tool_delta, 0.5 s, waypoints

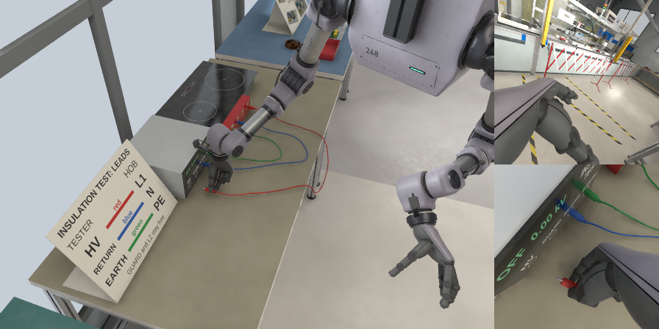R -128 1114 1053, -27 77 -59, 26 64 72, 7, tips 14 36 125, 21 59 126, 5 57 126, -12 43 56, -28 40 51. L 376 827 486, -52 55 -65, -81 -9 58, 96, tips 15 12 123, 26 -105 124, 5 -106 125, -16 -106 122, -40 -102 103. Base. Camera 1158, 0 69 73, 100 0 0

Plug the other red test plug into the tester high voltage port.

R529498501500498509493t503522492i499489496m500490496r500500500l500500500 L500500500 B500500500
